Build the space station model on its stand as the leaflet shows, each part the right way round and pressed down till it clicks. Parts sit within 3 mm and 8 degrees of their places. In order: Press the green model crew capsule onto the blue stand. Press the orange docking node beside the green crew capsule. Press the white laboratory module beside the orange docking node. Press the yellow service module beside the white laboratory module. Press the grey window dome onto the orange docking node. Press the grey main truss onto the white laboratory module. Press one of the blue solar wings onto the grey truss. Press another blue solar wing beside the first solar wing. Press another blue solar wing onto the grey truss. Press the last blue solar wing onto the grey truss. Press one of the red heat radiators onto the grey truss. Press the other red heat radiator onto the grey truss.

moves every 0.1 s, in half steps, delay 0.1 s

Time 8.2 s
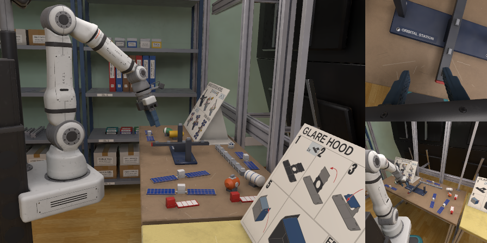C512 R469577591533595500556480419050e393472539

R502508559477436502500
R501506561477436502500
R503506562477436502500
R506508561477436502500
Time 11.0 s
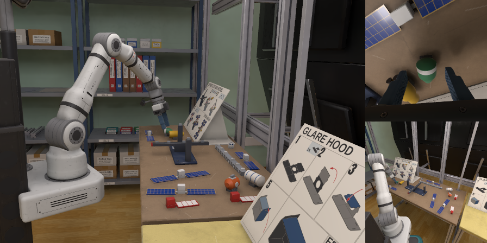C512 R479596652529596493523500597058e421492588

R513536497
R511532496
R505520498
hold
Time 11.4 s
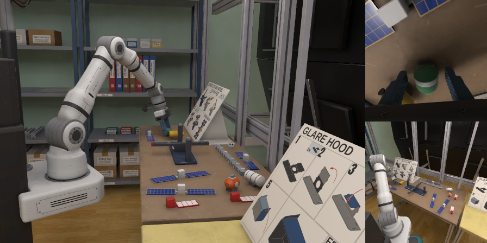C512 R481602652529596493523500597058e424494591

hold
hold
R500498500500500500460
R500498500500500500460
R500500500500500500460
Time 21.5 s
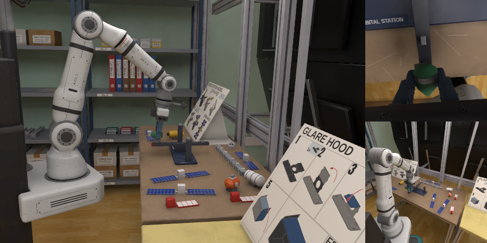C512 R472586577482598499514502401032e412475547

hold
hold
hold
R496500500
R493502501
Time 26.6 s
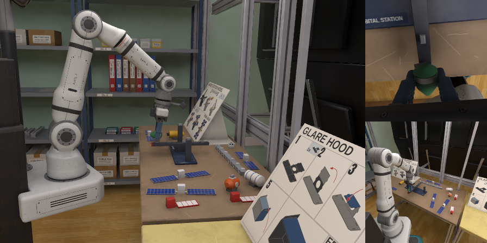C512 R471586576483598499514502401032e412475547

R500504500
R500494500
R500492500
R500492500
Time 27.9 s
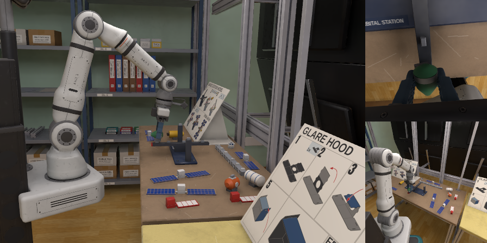C512 R472586577482598499514502401032e413475547

R498508499
R498512499
R498516499
R498516499500500500500
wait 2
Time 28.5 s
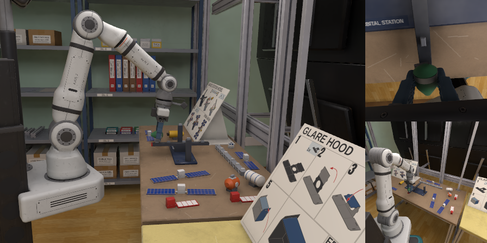C512 R472586577483599500514502401032e413475547

R500504500
R500494500
R500492500
R498492499
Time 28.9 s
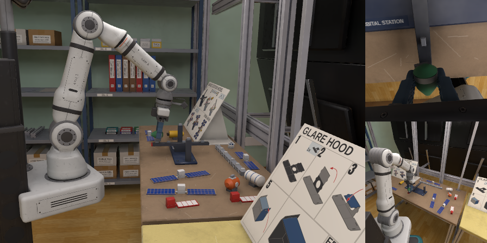C512 R472585577483599500514502401032e412475547

hold
hold
R493502501
R487502503
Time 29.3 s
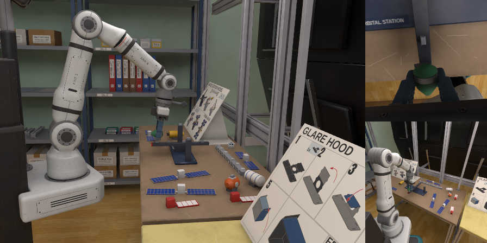C512 R472585577483598499514502401032e412475546

R490504502
R497504501
R500506500
R500506500
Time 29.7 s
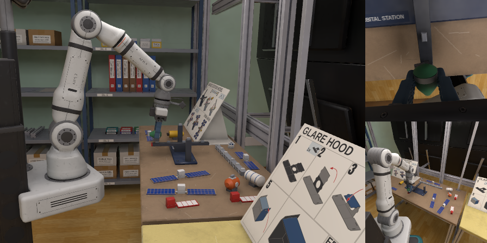C512 R471586577483598499514502401032e411475546

R500506500
R500510500
R500514500
R500518500
hold
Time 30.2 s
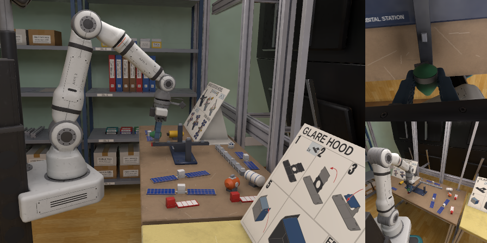C512 R471586577483599500514502401032e412475547

hold
R500510500497500501500
R500502500496500500500
R500498500494500499500
R500498500492500498500
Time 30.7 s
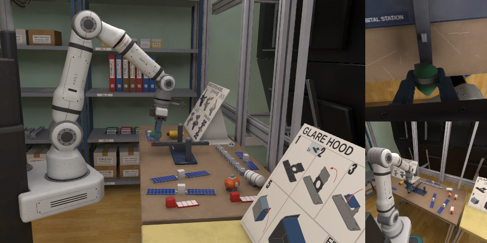C512 R471586577483599497514500401032e411475547

R503498499490502497500
R503498499490502497500
R501498498490500497500
R500498500490500497500
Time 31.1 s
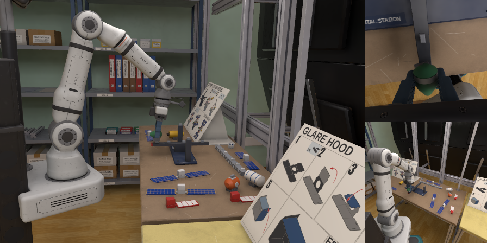C512 R471585577485598491513493401032e412475548

R502498501490500497500
R503496499490500497500
R501496498490500497500
R501498498490500497500
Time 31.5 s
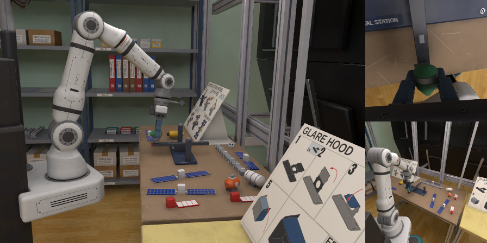C512 R471585576487598483512485402032e412475549

R503498499490500497500
R502498501490500497500
R500498500490500497500
R501498498492500498500
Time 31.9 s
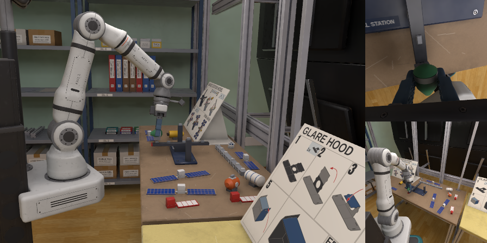C512 R472584576488596476512478403032e413476551

R501498498496500500500
R500500500
hold
hold
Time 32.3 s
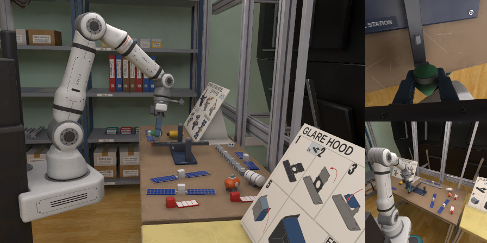C512 R472584576489596473512475404032e413476551

R498506499498500499500
R499510497
R501510498
R501506498
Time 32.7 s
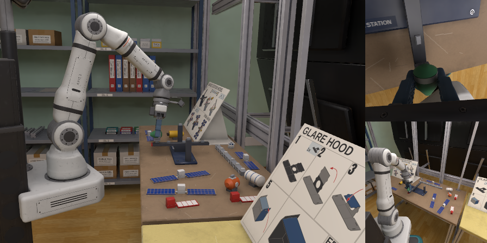C512 R472586576489596473512474404032e414476552

R501504498
R501504498
R500506500
R500508500
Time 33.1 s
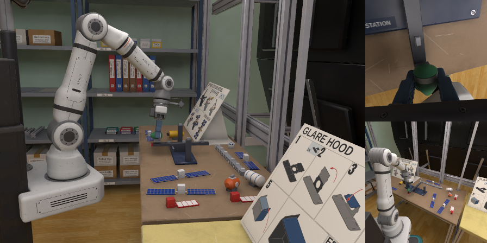C512 R472587576489596473512474404032e415476552

R500508500
R500508500
R500506500
hold
hold
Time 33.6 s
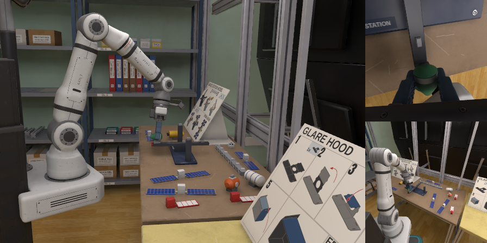C512 R472588576489595472512474404032e415476553

R500510500
R500514500
R500518500
R500522500
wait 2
R500516500
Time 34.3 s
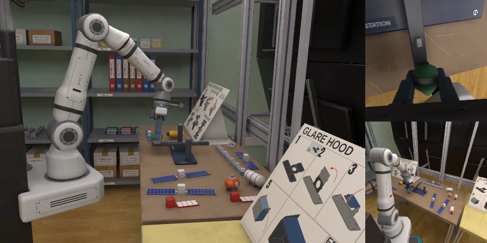C512 R472588576488595472512474404032e416476553

R500512500
R500510500
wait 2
R500504500
R500498500
R500496500
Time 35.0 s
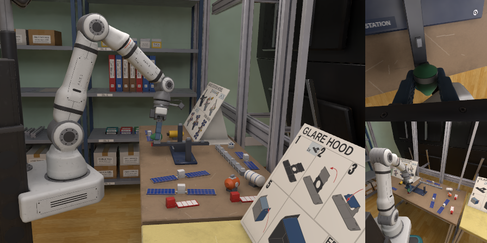C512 R472588576488595473512474404032e415476553

R500494500
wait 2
R500496500
R500498500498500499518
R500500500
hold
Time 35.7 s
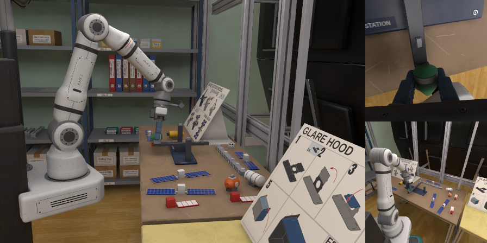C512 R472588576488595473512474404036e416476553

hold
R500500500
hold
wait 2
R501474503
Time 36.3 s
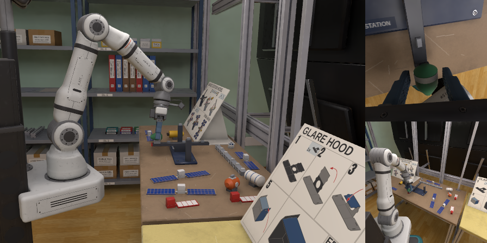C512 R472588576489595472512473404050e416476553

R504444506503500499500
R515418501504498497500
R530414488505494498513
R558436464513484495500
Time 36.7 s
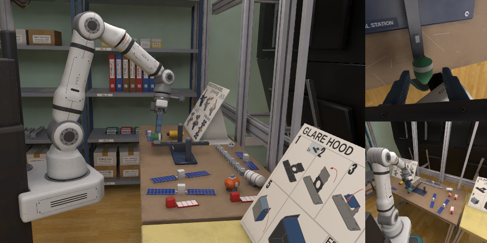C512 R474575576490596474513475404050e410475549

R580464437520476492500
R594486417523472489500
R597498412521470488500
R591508404520470487500
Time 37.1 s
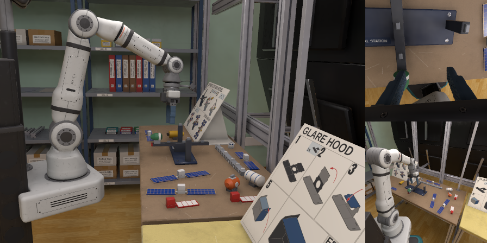C512 R491568563499599488528488405063e411474543

R585514399518472486500
R576518395516476486500
R567524390513480486500
R560530387512482488500
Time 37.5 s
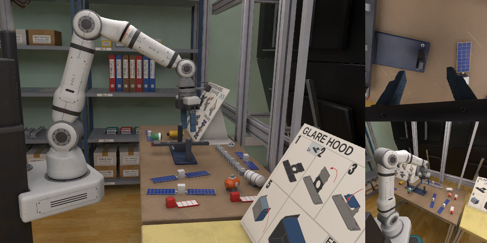C512 R508571542509600502546498411063e419476537

R555534384510482489500
R553536383508482488500
R550536384509484487500
R551536382511484487500
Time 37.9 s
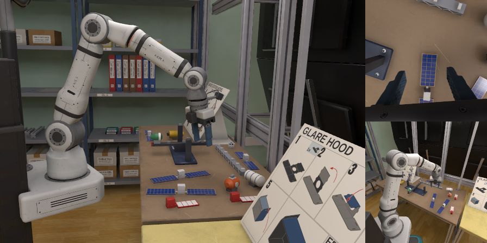C512 R520578518516598512557501418063e430481527

R548534383508484488500
R547532390508486488500
R543530399508486488500
R535524419504488491500
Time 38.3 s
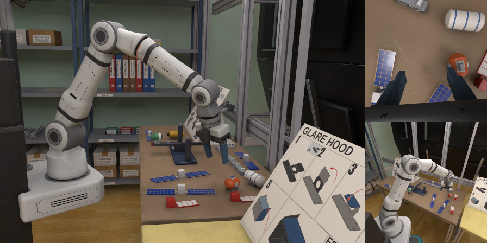C512 R530584494523595521566501425063e442489514

R523518444504494493500
R511508474502498496500
hold
R503500499498500499500
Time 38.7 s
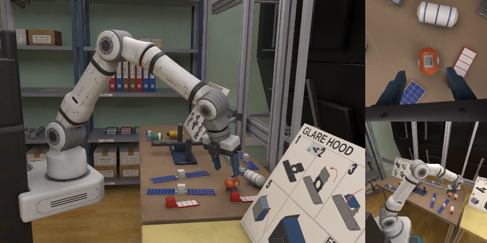C512 R534588484525593525569501428063e445493509

hold
R502502501
R507518508
R517536515
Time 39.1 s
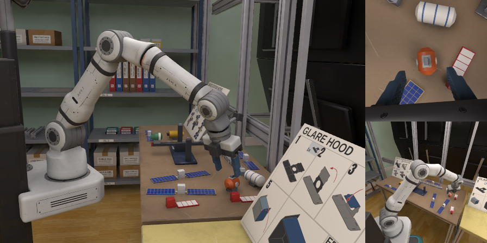C512 R535588484526593524569500428063e446494509

R522548518
R522550515
R516544512501500498500
R511534510
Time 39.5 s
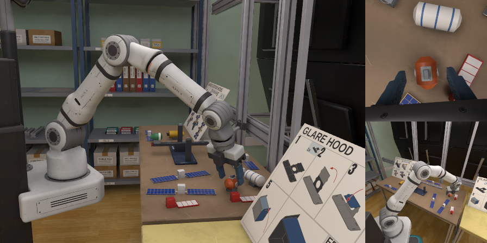C512 R539598488526594524569500428063e452498508

R505518504
R501506503
R500500500
hold
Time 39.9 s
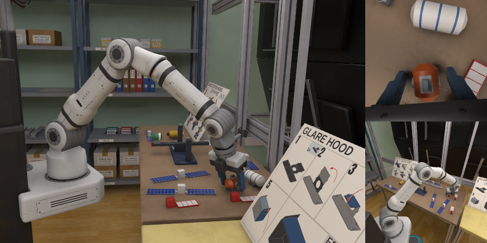C512 R540601489526593525569500428063e453499508

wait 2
R500500500500500500460
R500500500500500500460
R500500500500500500460
R500498500500500500460
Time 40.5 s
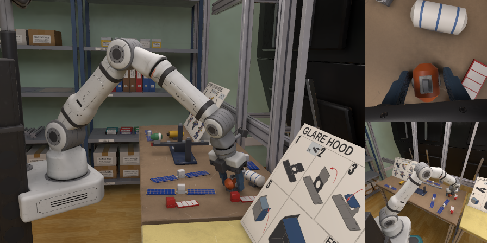C512 R540602489526593525569500428043e453499508

R500498500500500500460
R500500500500500500490
R500500500500500500490
R500500500500500500490
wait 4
R499470502
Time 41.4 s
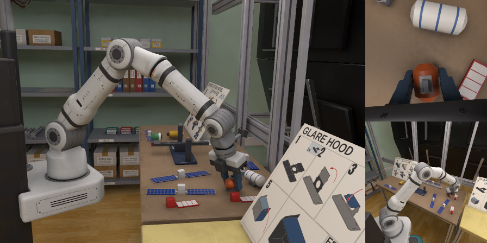C512 R540601489526593525569500428038e453499508

R496442509
R482428542500506500500
R468434578499510502500
R460440605499514502500
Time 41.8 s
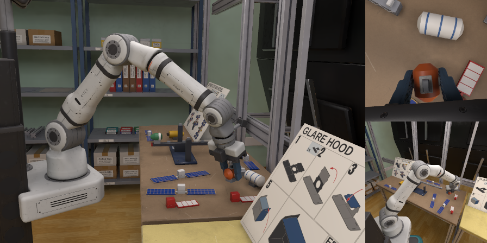C512 R538590494527593524567500426038e445491515

R455448614499516502500
R452454617501516503500
R452452617502516501500
R454452616500516500500
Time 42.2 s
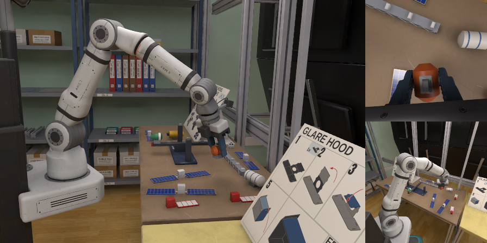C512 R528580518528594520558500418038e430480528

R453454618500516500500
R449460618502516501500
R442470614502518501500
R432486611502522501500
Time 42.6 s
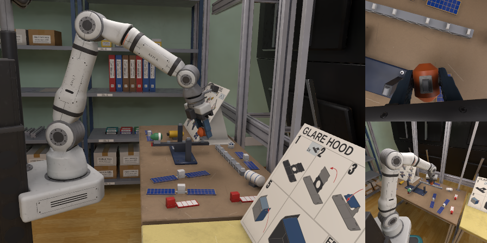C512 R517571543531594516547499412038e414475537

R425506608502526501500
R418524598500528500500
R414540589501528498500
R413546582503528499500
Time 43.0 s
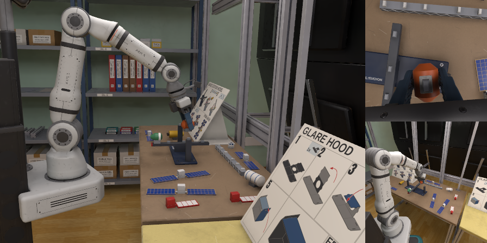C512 R501573564533594508529498404038e402473540

R419548574504526500500
R444548551503518499500
R469544527
R488528510502504501500
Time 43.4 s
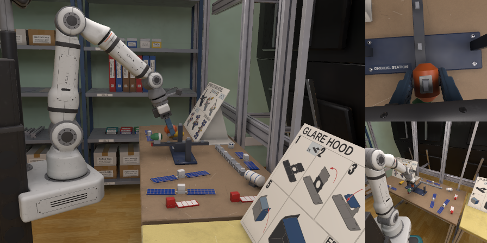C512 R487583577536593504514499401038e400473542

hold
hold
hold
R499504502499500502500
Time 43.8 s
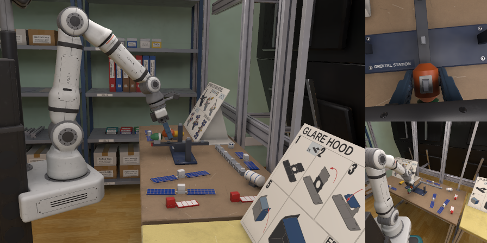C512 R486586578535593504513500401038e401473542

R499508502
R499508502
R502506501
R503506499
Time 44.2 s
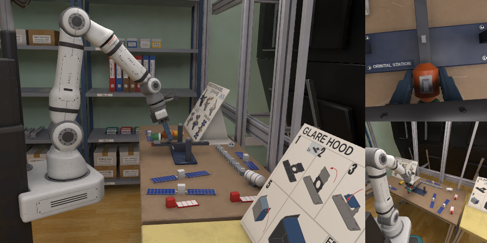C512 R486587578535594504513499401038e402473543

R504506500
R500504500
R498506499
R498508499
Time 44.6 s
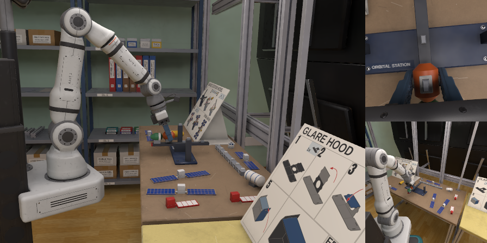C512 R486588578535594504513499401038e403473544

R500508500
R500506500
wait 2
R500510500
R500514500
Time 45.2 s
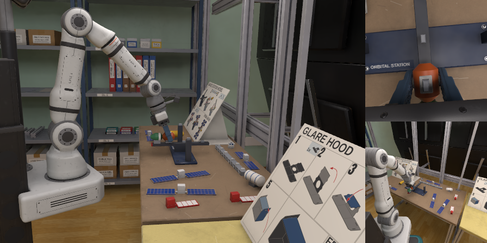C512 R486589578535594504513499401038e404473544

R500518500
R500522500
R500522500
hold
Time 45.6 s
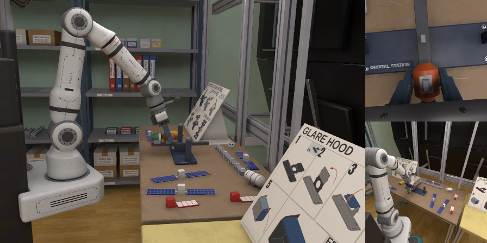C512 R486589578535594504513499401038e404473544

R500516500
R500512500
R500510500
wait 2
R500504500
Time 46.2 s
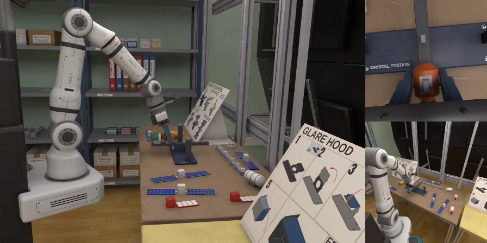C512 R486589578535594503513499401038e404473544

R500500500
R500496500
R500494500
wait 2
R500496500
R500500500502500501517
hold
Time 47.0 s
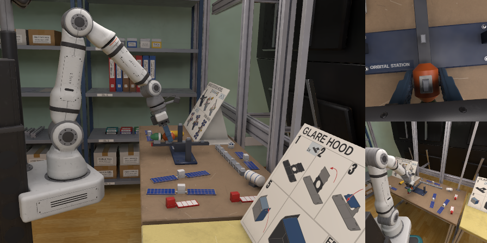C512 R486589578535594503513499401038e404473544

hold
hold
hold
hold
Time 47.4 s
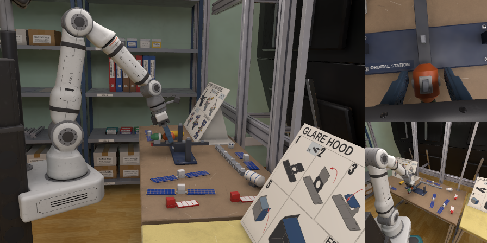C512 R486589578535594504513499401055e404473544

hold
hold
R494474499
R494448499500502500505
R505432498501514503500
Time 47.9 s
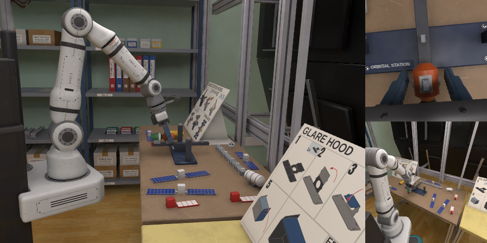C512 R486586578535594504513500401055e400473542

R527436500500530504500
R548460501501546507500
R562486501501554507500
R570502503500558504500
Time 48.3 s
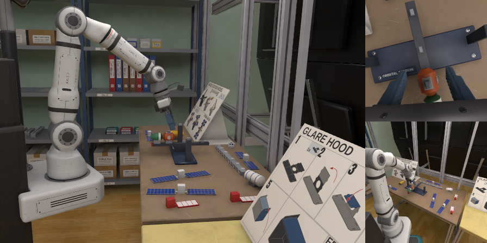C512 R492575578531595496488500401060e405473545

R571502501499558502500
R571500492498558499500
R578500478496558498500
R586500457495556496500
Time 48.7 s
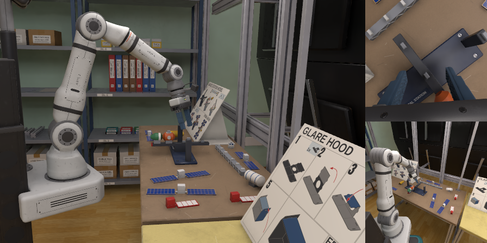C512 R507575577525595483447499415060e421478552

R589498437496552494500
R586498415496542494500
R580498401495530496500
R572500390497520496500
